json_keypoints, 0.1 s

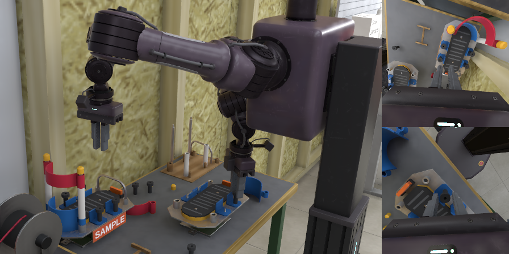R 202 -6 105, 0 0 -100, -79 61 0, 31. L 467 295 278, 0 0 -100, 99 17 0, 13. Base. Camera -336 1147 760, 49 -80 -34, -84 -54 5
{"right": {"points": [201.3, -6.6, 225.3, 221.6, -21.9, 105.3, 181.4, 9.2, 105.2]}, "left": {"points": [467.4, 295.6, 398.3, 483.6, 298.1, 278.3, 451.1, 292.4, 278.3]}, "base": [0.0, 0.0, 0.000]}

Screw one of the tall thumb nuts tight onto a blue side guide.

{"right": {"points": [201.9, -6.4, 225.3, 224.7, -23.2, 105.3, 179.3, 10.9, 105.3]}, "left": {"points": [467.6, 295.5, 398.2, 483.8, 298.1, 278.2, 451.3, 292.4, 278.2]}}
